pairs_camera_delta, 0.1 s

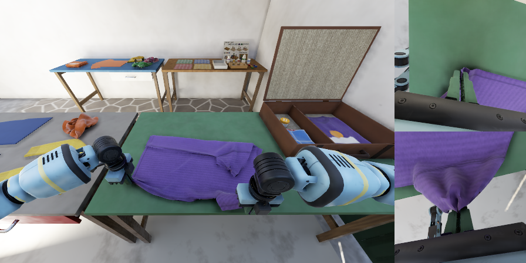R 172 257 435, -1 78 63, 100 1 0, 4. L -298 215 576, 1 75 66, -2 -66 75, 5. Base. Head 0 41. Camera 1378, 0 -75 -66

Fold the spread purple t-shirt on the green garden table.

R: position x=+2 y=-35 z=-3 rotation rx=-5.5 ry=+0.0 rz=+0.0 grip=+1 | L: position x=+0 y=-8 z=+1 grip=+2 | base forward=+0 left=+0 turn_left=+0.0 | head pan=+0.0 tilt=-0.1
